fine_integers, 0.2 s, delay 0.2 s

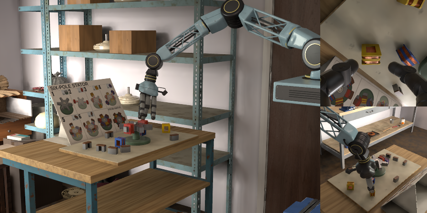R 877 210 944, 7 26 -96, -78 62 11, 51, tips 0 -38 176, 30 118 163, 0 36 178, -30 124 157. Camera -572 1931 1385, 60 -78 -17, -79 -61 0
87714,21027,94437,-12582,26642,3038,5094,0,-3839,17551,3034,11787,16288,0,3585,17781,-3034,12432,15703

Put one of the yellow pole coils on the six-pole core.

87824,20779,91026,-12702,26601,3054,3700,0,-3021,17551,3034,12428,15654,0,2762,17780,-3034,12384,15761
